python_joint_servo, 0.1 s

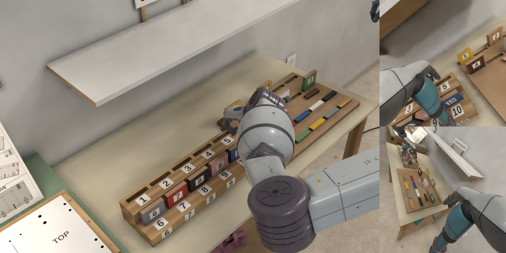R joints 11 62 39 118 88 -87 -19, 508 -531 1081, 0 0 -100, 83 55 0, 119, tips 21 -14 152, 30 130 154, 6 130 155. L joints 92 59 -85 116 39 -60 63, 705 214 890, 5 0 -100, -99 12 -5, 84, tips 21 13 152, 22 -129 153, 8 -54 97. Torso joints 472. Base. Camera 98 1066 1824, 53 -55 -64, -75 -66 -7
right.servo_j([0.186, 1.089, 0.685, 2.051, 1.537, -1.527, -0.339])
right.gripper.move(0.119)
right.move_thumb(0.021, -0.014, 0.152)
right.move_index(0.030, 0.130, 0.154)
right.move_middle(0.006, 0.130, 0.155)
left.servo_j([1.607, 1.027, -1.491, 2.027, 0.676, -1.046, 1.093])
left.gripper.move(0.084)
left.move_thumb(0.021, 0.013, 0.152)
left.move_index(0.022, -0.129, 0.153)
left.move_middle(0.008, -0.054, 0.097)
torso.move(0.472)
base.move(0.000, 0.000, 0.000)

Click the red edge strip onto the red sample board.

left.move_middle(0.008, -0.054, 0.093)
